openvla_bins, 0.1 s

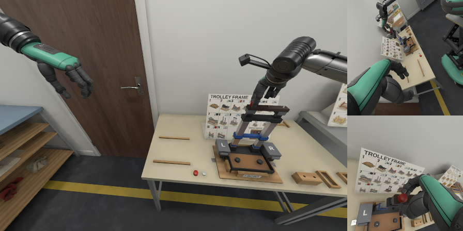R 332 -51 474, 0 78 62, 56 -51 65, 27, tips 15 27 124, 24 68 125, 7 69 125, -10 40 62, -21 40 56. L -299 -66 355, 1 78 62, -100 6 -6, 38, tips 15 -20 125, 24 -73 125, 7 -74 126, -10 -40 66, -21 -39 60. Base. Head 5 35. Camera 1377, -1 -79 -62

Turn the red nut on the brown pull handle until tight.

128 128 128 128 120 121 77 128 127 128 128 128 128 128 128 128 128 128 129 128 128 128 128 128 128 128 128 128 102 128 128 128 128 128 128 128 128 128 128 128 128 128 128 128 128 128 128 128 128
